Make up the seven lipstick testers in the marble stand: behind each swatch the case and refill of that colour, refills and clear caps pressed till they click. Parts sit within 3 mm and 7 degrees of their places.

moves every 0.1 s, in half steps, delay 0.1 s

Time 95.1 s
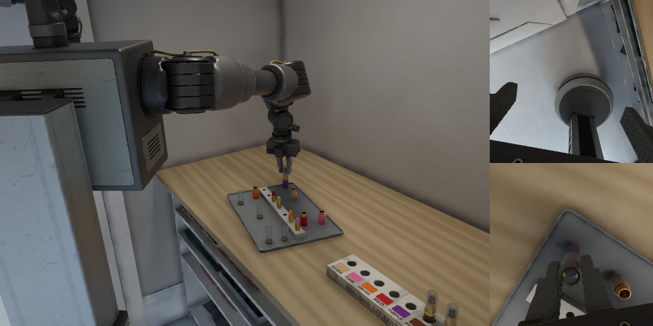C522 R531649590508599515589500454021e530553524 L358563590500600500599500489110e322483539

R522440445500522500500e564456451
R532444414500524500500e582460427
R540456389500524500500e592472407
R544468382500524500500e582476405
R545482376498524502500
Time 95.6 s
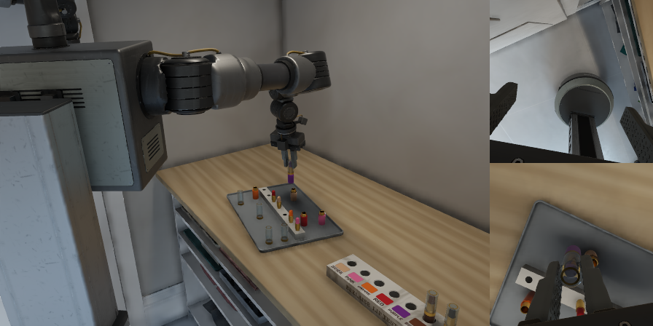C522 R536637576510598515581500441021e544546512 L357563590500600500599500489110e322483539

R542488380498524502500
R540496379498524500500
R540498379500522500500
R543500376500524500500
R542500378500524500500
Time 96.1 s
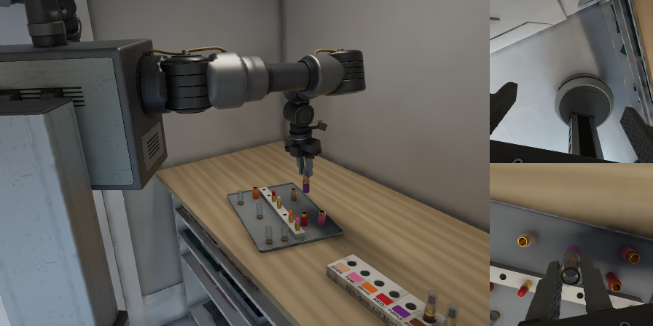C522 R546635548513598512568500427021e559543488 L357563590500600500599500489110e322483539

R541502377500524500500
R540506379500522500500
R541506377500524500500
R539506377498524502500
R536508379498524502500
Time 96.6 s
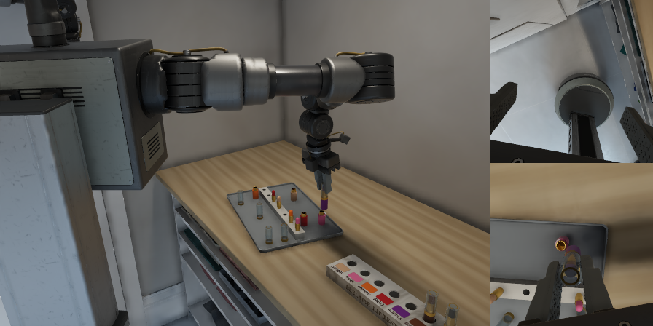C522 R556635519515598510553500415021e566542461 L357563590500600500599500489110e322483539

R536508379500522500500e498488386
R538508379500522500500e493488381
R537508377500524500500e485488379
R536508379500524500500e480486385
R534510378500524500500e473484389
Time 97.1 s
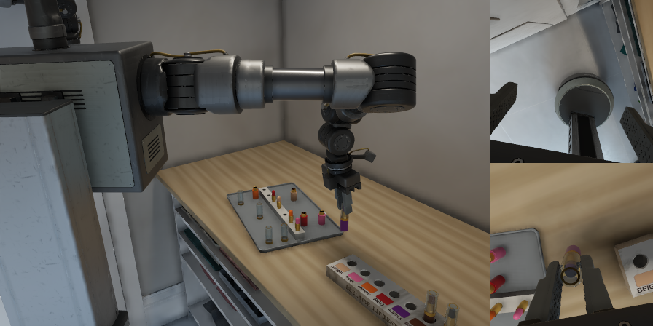C522 R564637491516598506536500407021e566539434 L357563590500600500599500489110e322483539

R534510378500522500500e469484393
R535508376500524500500e466482398
R533508376500524500500e461484403
R533508376500524500500e456482409
R533508376500524500500e453484414
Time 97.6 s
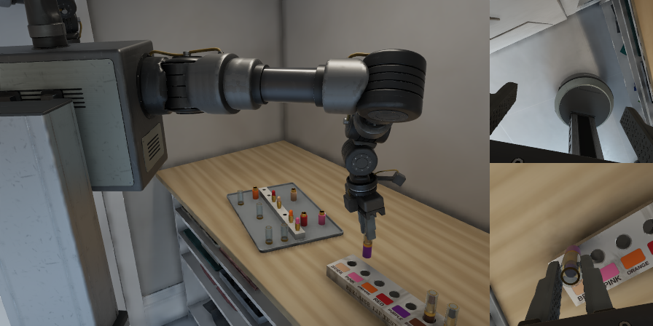C522 R572640462517599503517500401021e558535410 L357563590500600500599500489110e322483539

R533506376500522500500e451490420
R532504382500524500500
R529502394500524498500
R524502415498524498500
R515502438498522500500
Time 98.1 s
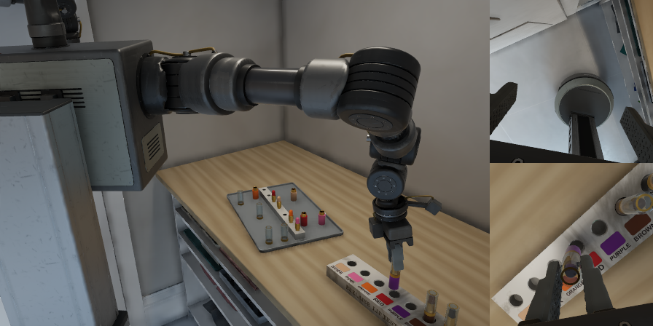C522 R580641434517599500498501400021e547532392 L357562590500600500599500489110e322483539

R508500465
R503500484500506500500
hold
hold
hold
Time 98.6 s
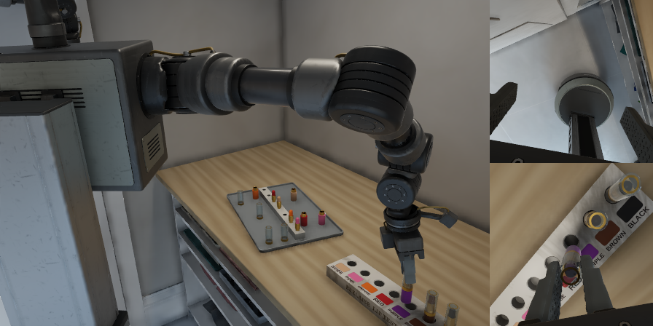C522 R582641425517598498488500401021e544532388 L357563590500600500599500489110e322483539

R512504500
R522510500
R522514500
R512514500
R502514500
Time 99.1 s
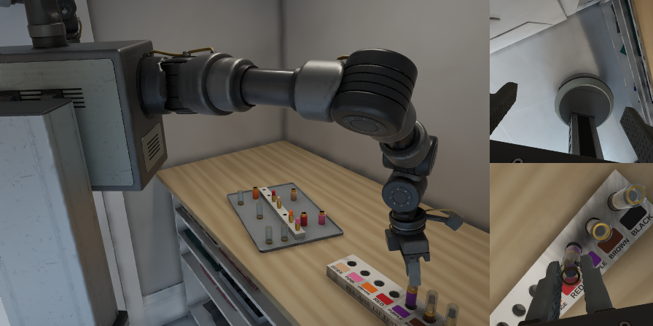C522 R585643425517598498488500401021e545533390 L357563590500600500599500489110e322483539

R498516500
R498520500
R500524498
R502522500
R500516500
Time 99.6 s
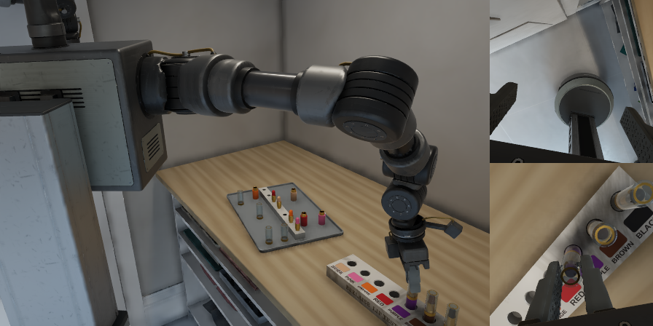C522 R585648425517598498488500401021e547536391 L357563590500600500599500489110e322483539

hold
R498502500
hold
R500500500
hold
hold
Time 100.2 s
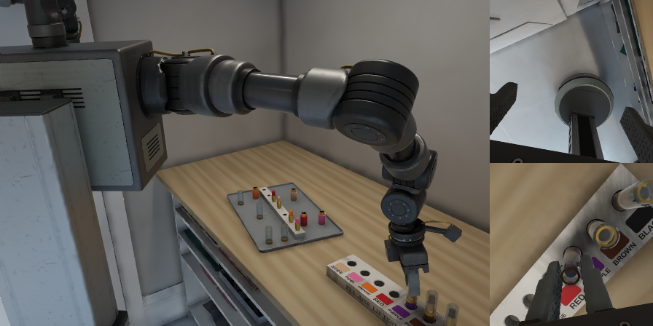C522 R585649425517598498488500401021e547537391 L357563590500600500599500489110e322483539

hold
R502500502
hold
hold
R502500500500500500511
hold
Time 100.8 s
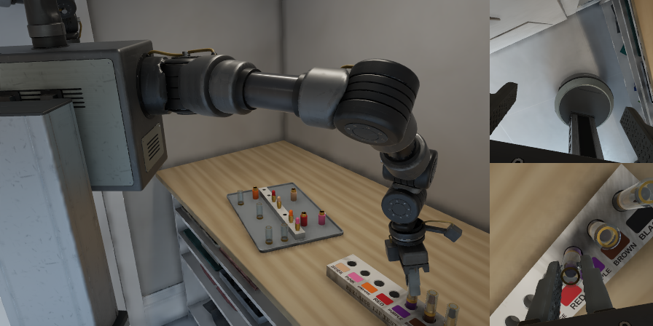C522 R585649425517598498488500401021e547537392 L357563590500600500599500489110e322483539

hold
R498500500
R498488500
R498464500
R500432502
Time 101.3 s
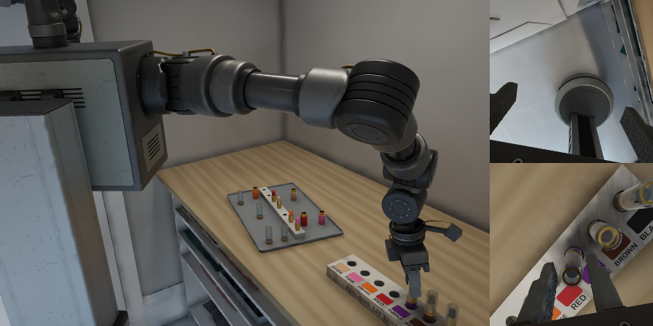C522 R585649426517598498488500401032e547537392 L357563590500600500599500489110e322483539

R497404504e479444480
R491404527500494500495e486448489
R482428564500482500500e504464511
R474460599500470500500e526484535
R469488616500466500500e541502554
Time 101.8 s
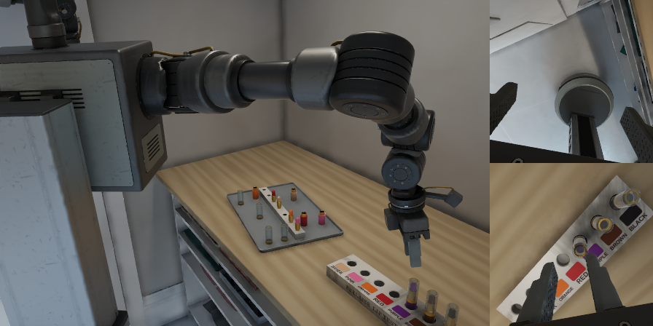C522 R584631430518598499492500400027e545526390 L357563590500600500599500489110e322483539

R468504618500466502500e546512561
R466512620500466502500e548520570
R464514618500464500500
R461516617500464500500
R459518615500466500500
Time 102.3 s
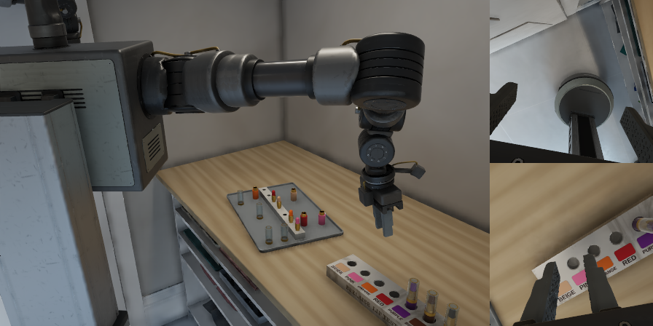C522 R576631457517599503520500402027e555529404 L358563590500600500599500489110e322483539

R457520614500466500500
R455522612500466500500
R453524611500464500500
R452524609500466500500
R448522608502466500500
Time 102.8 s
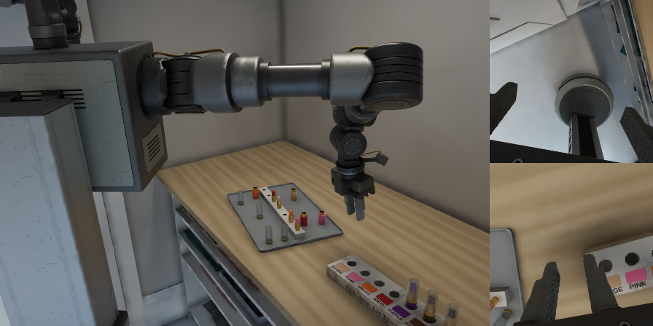C522 R567636484515599508546500411027e564535427 L357563590500600500599500489110e322483539

R446522606502466500500
R442522605500466500500
R441522603500466500500
R436522604500466500500e496526611
R435522600500464500500
